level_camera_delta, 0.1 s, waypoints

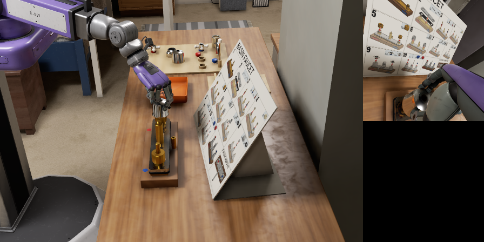R -90 702 1230, 0 100 1, 77 0 -64, 40, tips 15 17 122, 23 72 123, 6 72 123, -8 28 64, -17 31 56. Camera 824, -2 53 85, 100 4 0

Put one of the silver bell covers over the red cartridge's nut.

R500513500500500500486t501520495i500491498m500492497r500500498l501499501
